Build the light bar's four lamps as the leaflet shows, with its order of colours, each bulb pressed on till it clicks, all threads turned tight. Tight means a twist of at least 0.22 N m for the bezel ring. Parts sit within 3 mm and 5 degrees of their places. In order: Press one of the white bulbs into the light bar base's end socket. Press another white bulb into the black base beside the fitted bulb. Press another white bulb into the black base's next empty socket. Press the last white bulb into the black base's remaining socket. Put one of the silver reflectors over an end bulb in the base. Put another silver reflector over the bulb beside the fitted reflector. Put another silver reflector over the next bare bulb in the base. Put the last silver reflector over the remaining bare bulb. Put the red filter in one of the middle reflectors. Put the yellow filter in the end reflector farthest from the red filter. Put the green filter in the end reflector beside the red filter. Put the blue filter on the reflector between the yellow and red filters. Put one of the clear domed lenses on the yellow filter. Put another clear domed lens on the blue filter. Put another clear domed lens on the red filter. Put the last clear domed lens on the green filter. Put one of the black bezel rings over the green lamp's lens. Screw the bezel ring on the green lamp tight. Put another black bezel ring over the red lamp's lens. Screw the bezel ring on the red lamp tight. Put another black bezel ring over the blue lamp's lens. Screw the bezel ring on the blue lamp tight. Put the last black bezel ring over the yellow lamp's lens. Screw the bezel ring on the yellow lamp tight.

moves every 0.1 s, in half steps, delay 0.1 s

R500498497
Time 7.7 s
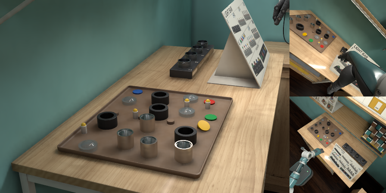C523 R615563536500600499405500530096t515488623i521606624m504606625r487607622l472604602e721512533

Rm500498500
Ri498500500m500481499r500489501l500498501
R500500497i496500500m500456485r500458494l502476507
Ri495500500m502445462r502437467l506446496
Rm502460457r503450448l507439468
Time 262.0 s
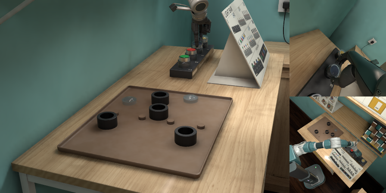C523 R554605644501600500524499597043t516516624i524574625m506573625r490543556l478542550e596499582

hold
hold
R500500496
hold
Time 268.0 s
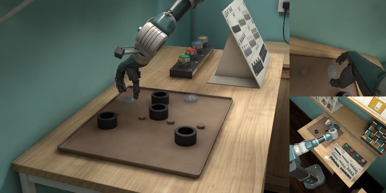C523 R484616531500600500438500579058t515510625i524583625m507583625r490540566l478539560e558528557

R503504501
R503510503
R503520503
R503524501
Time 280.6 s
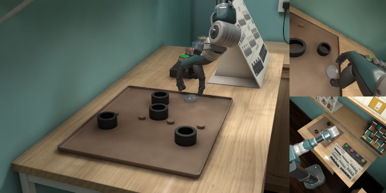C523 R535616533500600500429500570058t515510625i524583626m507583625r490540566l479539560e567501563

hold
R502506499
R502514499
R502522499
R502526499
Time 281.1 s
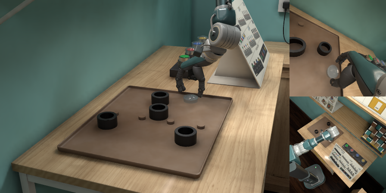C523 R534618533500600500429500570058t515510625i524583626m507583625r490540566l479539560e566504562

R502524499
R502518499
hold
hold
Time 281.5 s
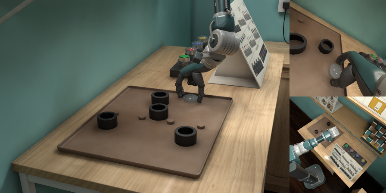C523 R534622533500600500429500570058t515510625i524583626m507583625r490540566l479539560e564507562

hold
Rt500502500i500498500m500497500
R502500499t500505500i500496500m500495500
Ri500496500
Ri500495500m500495500
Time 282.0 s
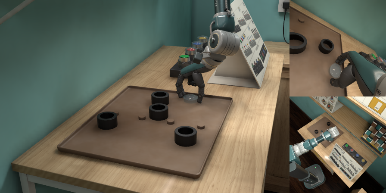C523 R535622532500600500429500570053t515512625i524580626m507579626r490540566l479539560e564507562

Rt500504500i500494500m500495500
Rt500504500i500494500m500495500
Rt500505500i500494500m500495500
Rt500500499i500498500m500495500
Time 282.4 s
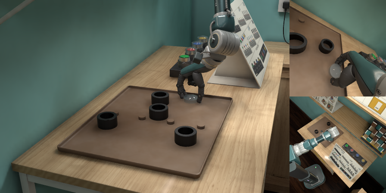C523 R535622532500600500429500570046t515513625i524574626m507574626r490540566l479539560e564507562

Rm500494500
Rt500504499i499496499m499498499
Rt501511500i499493499m499497499r500500498l500501498
Rt501516499i499492498m499495498r500500497l501500497
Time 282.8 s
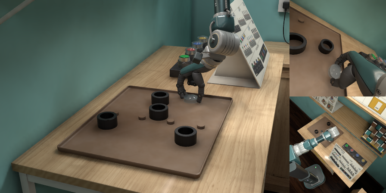C523 R534622533500600500429500570045t515513624i524573626m506572625r490540566l478539560e564507562

Rt501517498i499491498m500494498r500500497l501501497
Rt501517498i499490498m500493498r500500497l501501497
Rr500500497
Rr500500497l500500498
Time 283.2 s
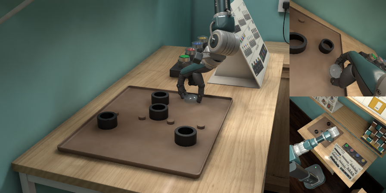C523 R535622532500600500429500570043t515514624i524572625m506571625r490540562l479540556e564507562

Rr500500497l500500498
R502498499
R503482501500506500500t500517498r500501497l500501498
R503464503500514500500
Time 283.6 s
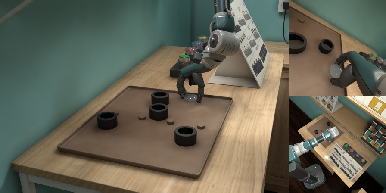C523 R535621533500600500430500571043t515514624i524572625m506571625r490540559l479540553e565506562

R503440512500524500500
R504428524500532500500r500501498l500501498
R503424547500536500500
R505432566500536500500
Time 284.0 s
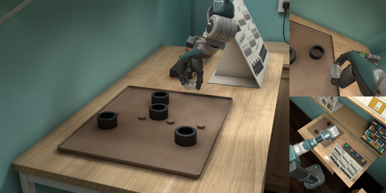C523 R535608538500600500446500584043t514514624i524572625m506571625r490542556l478542551e571495564

R504448583500536500500t502516498r499502499
R504464594500536500500
R504478599500536500500
R504486601502536499500
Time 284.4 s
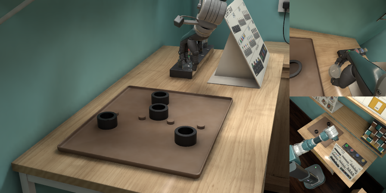C523 R535599557500600499469500595043t514514624i524572625m506571625r490543555l478542551e580484565

R504492601502538499500
R504496601500538500500
R504500601500536500500
R504500601502536499500
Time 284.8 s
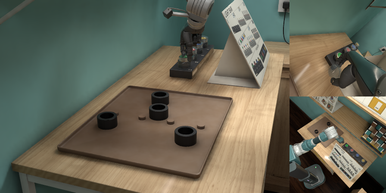C523 R535599578500600500496500600043t514514624i524572625m506571625r490543555l478542551e583482565

R504502594502536499500
R504506583500534500500
R504512564500528500500
R503514542502520499500
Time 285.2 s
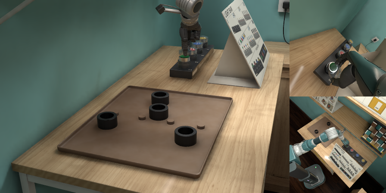C523 R536600596500600499520501598043t514514624i524572625m506571625r490543555l478542551e582485567

R502510519502510499500
hold
hold
hold
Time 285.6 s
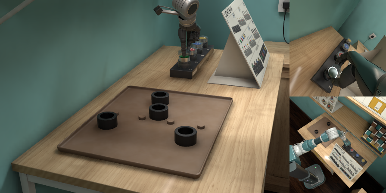C523 R536602599500600500524500597043t514514624i524572625m506571625r490543555l478542551e581487567

hold
hold
R501500497
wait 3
R497504493508502488500
R491510489514502477500
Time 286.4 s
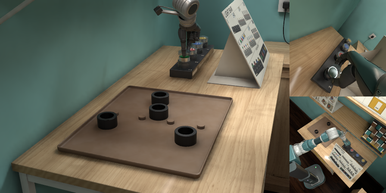C523 R536602599501600501524499597043t514514624i524572625m506571625r490543555l478542551e579488567

R491514489513500475500
R495510493510500483500
R504504498507500491500
R506500499
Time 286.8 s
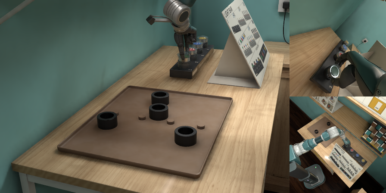C523 R534604597516598509524487596043t514514624i524572625m506571625r490543555l478542551e573494565

R507498501
R508498503499500503500
R508502503495500509500
R507504501490500517500
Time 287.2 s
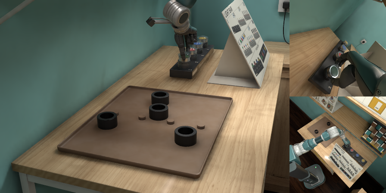C523 R535604598516598509523488596043t515513624i524572625m506571625r490543555l478542551e574493565

R507506501488500523500
R506508499488500523500
R504508498491500515500
R502504499
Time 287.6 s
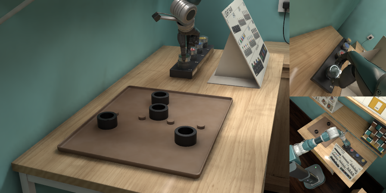C523 R536606598501600501525499597043t515513624i524572625m506571625r490543555l478542551e578490567

R501504497
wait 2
Rt501513499i499493499m500496499
Rt500504500i500498500m500499500
Rt500499500i500501500m500501500
Rt500499500i500501500m500501500
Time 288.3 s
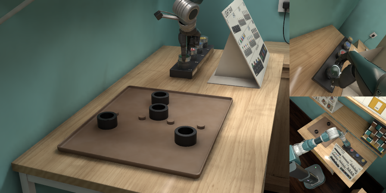C523 R536606598500600500525500597045t515512625i524573626m506572625r490543555l478542551e578490567

Rt500498500i500502500m500502500
Rt500498500i500502500m500502500
Rt500495500i500507500m500507500r500499501l500499501
Ri500509500m500510500r500499502
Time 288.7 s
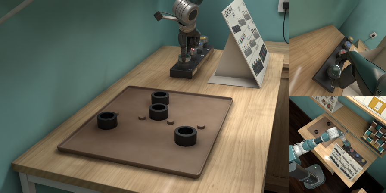C523 R536607598500600500525500597051t515509625i524576626m506575625r490543556l478542551e578490567

Rt500499500r500498506l501498505
Rt500502500r500499504l501499504
Rt500503500r500498506l501499506
Rr500499505
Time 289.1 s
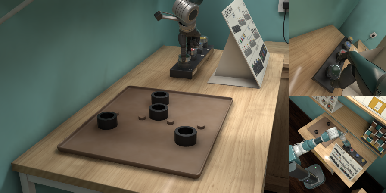C523 R536607598500600500525500597059t515509625i524583626m506583625r490541561l479540556e578490567

Rl500499503
Rr500500502
Rr500500501l500500501
R501496497t500497500i500503500m500503500
R501480497500496500500i500504500m500504500
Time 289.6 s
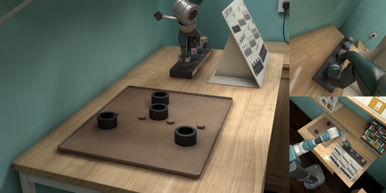C523 R536606598500600500525500597059t515509625i524584626m506584625r490540566l478539559e578490567

R496464491500490500500
R481460467500480500500
R466468441500470500500
R452482420500464500500
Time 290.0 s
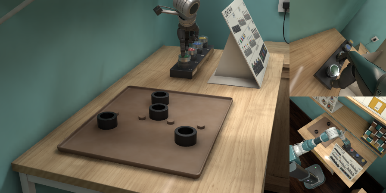C523 R532600592500600500511500599065t515507625i524587626m506587625r490540566l478539559e581485566

R445494408500462500500
R443502403500462500500
R443506405501464502500
R443508405501464502500
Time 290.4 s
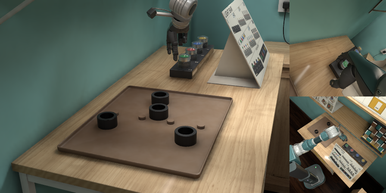C523 R520599573500600500484500599065t515507625i524587626m506587625r490540566l478539559e577488564

R442508405500462500500
R444506406500462500500
R444508407498464501500
R443508405498464501500
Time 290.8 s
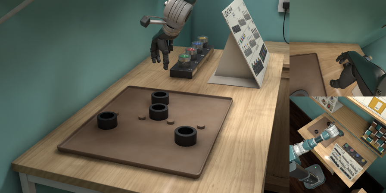C523 R508601554500600500459500591065t515507625i524587626m506587625r490540566l478539559e570495563

R443508405498464501500
R444506407501464502500
R444508407501462502500
R444508407499462503500
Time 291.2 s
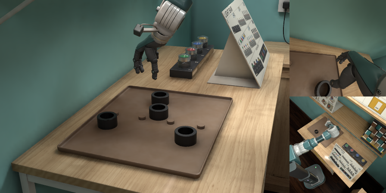C523 R496603534500600501436500577065t515507625i524587626m506587625r490540566l478539559e563508561

R444506407498464501500
R444506407498464501500
R444508407500464500500
R445510408501462502500
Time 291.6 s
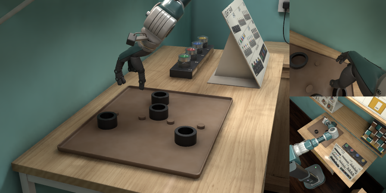C523 R483605515501600500418501558065t515507625i524587626m506587625r490540566l478539559e558526557

R447512408499462503500
R448518411499464503500
R453524418499466503500
R466530441499470503500e487550455
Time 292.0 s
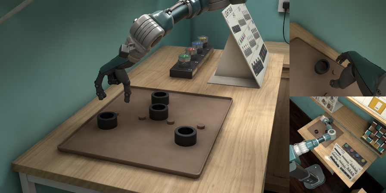C523 R472609496501600500406501534065t515507625i524587626m506587625r490540566l478539559e553545547

R480530465499478503500
R494518485501488502500
hold
hold
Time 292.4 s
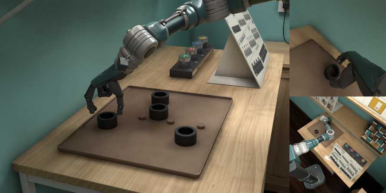C523 R469613491500600501403500524065t515507625i524587626m506587625r490540566l478539559e552549543

R503498501498500501500
hold
hold
hold
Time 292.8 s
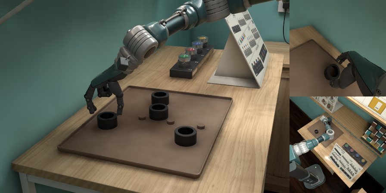C523 R469613491500600500403500524065t515507625i524587626m506587625r490540566l478539559e552549544

hold
R505496502
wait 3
R503508501
R502516499
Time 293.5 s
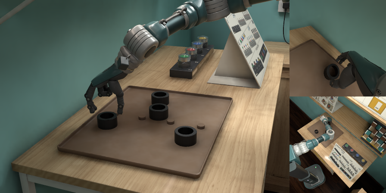C523 R469613492500600500403500524065t515507625i524587626m506587625r490540566l478539559e553548544

R502524499
R503524501
R503522503
R504516500
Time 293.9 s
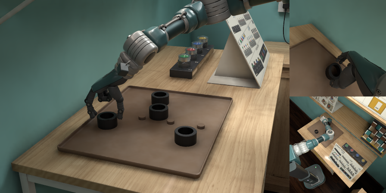C523 R469618492500600500403500524065t515507625i524587626m506587625r490540566l478539559e553551543

R504508498
hold
hold
hold
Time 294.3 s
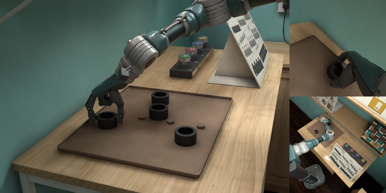C523 R469620491500600500403500524065t515507625i524587626m506587625r490540566l478539559e553552542

Rt500505500i500496500m500495500
hold
Ri500496500m500495500
Rt500504500i500496500m500495500
Rt500504500i500495500m500495500
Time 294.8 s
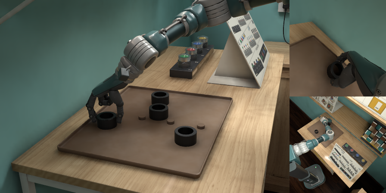C523 R469620491500600500403500524055t515512625i524582626m506581625r490540566l478539559e553552542

Rt500499500m501500500
Rt501504500i499499500m500499500
Rt501513499i499496500m500495499r500500498l501500498
Rt502522497i499492499m500490498r500500497
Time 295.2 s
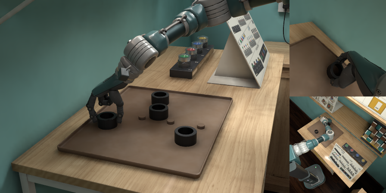C523 R469620491500600500403500524053t515512625i524581626m506580625r490540565l479539559e553552542

Rt501522496i499489498m500489497l501500497
Rt501522496i499487498m500487497r500500497
Rr500500497l501500498
Rl501500498
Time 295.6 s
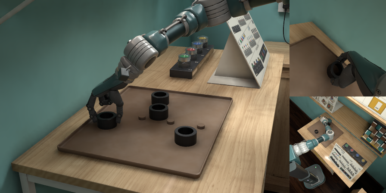C523 R469620491500600500403500524051t515514624i524580625m506579625r490540561l479539556e553552542

Rr500500497l500500498
hold
R503488501500504500500r500501497l500500498
R505468502500510500500
R512444508500516500500
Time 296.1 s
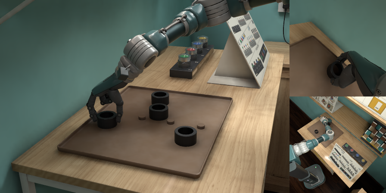C523 R469618492500600500404500527051t515513624i524580625m506579625r490541558l479539553e553551542

R522422516500522500500r500501499l500501499
R538414532500526500500
R553420547500528500500
R567434558500528500500r499501499l500501499
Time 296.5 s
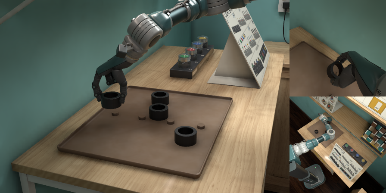C523 R476602498500600500410500544051t515513624i524580625m506579625r490541557l478540552e554540550

R574446566500528500500
R580456570500528500500
R584466573501528497500e536386539
R585476574501528497500e543396534
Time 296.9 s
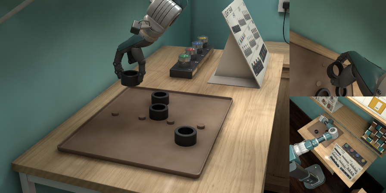C523 R491593512499600500421499561051t515513624i524580625m506579625r490542556l478541551e560517560

R585484576499528498500
R585488576499528498500
R588492577499528498500
R583494580499528498500
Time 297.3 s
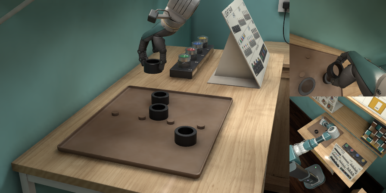C523 R508590527499600500434500575051t515513624i524580625m506579625r490542556l478541551e570499565

R572496585501528497500
R558498593501528497500
R546498600500528500500
R537498606500528500500
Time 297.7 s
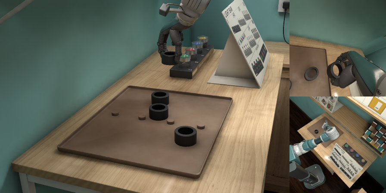C523 R520589546500600499451500587051t515513624i524580625m506579625r490542556l478541551e581487567

R535498607502528499500
R533500606502528499500
R535500605500528500500
R533502606500528500500
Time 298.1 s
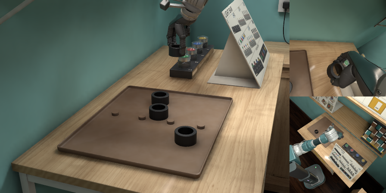C523 R527590569500600500469500595051t515513624i524580625m506579625r490542556l478541551e589482569

R535506605502528499500
R533514601502528499500
R531522596500526500500
R525530577500524500500
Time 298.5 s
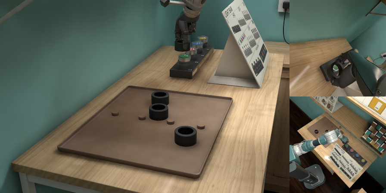C523 R533593590499600500488500599051t515513624i524580625m506579625r490542556l478541551e592481571

R517534549502520499500
R508528523502512499500
R504514505
R502502499
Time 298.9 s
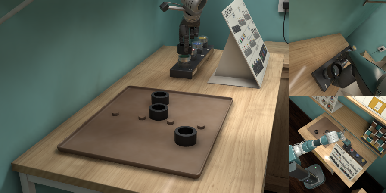C523 R535598598500600500498500600051t515513624i524580625m506579625r490542556l478541551e590485572

hold
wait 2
R501500497
R500500496
hold
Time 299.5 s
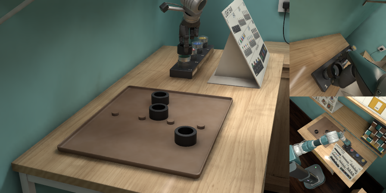C523 R535598598500600500498500600051t515513624i524580625m506579625r490542556l478541551e590485572

R500500496
Rt500523496m500489498r500501499l500501500
hold
R501498497502500499500
